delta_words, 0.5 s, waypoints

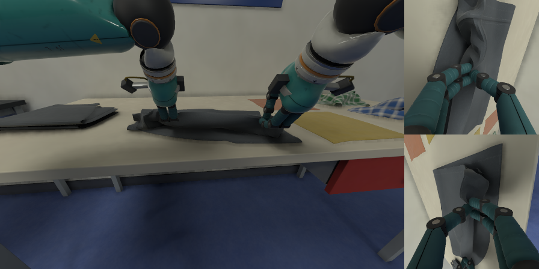R 163 110 319, -1 74 67, -1 67 -74, 0, tips 0 -8 146, 12 4 147, -12 4 147. L -88 115 378, -7 75 66, -7 -67 74, 0, tips 0 5 145, 12 -7 147, -12 -4 146. Base. Head 0 26. Camera 973, 0 44 90, 100 0 0

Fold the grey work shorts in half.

R down 6 near 6 tipaway 1t500529481i500477487m500477487 L left 2 down 4 near 2 tipaway 0t500473483i500523487m500521488 B500500500 E497499
